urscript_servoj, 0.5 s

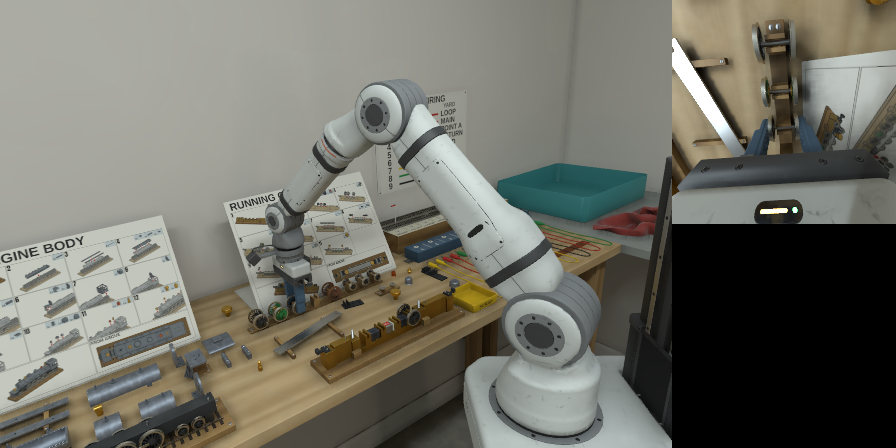R joints 34 36 97 0 47 -73, 526 -314 888, 0 0 -100, 63 -78 0, 38. Torso joints 466. Base. Camera 289 590 1403, 13 -94 -33, -99 -11 -9
servoj([0.5925, 0.6296, 1.6933, 0.0001, 0.8188, -1.2726])
rq_move(168)
set_torso([0.466])
set_base([0.000, 0.000, 0.0000])

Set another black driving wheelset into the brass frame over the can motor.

servoj([0.5928, 0.5872, 1.6768, 0.0004, 0.8776, -1.2732])
rq_move(191)
set_base([0.000, 0.000, -0.0001])
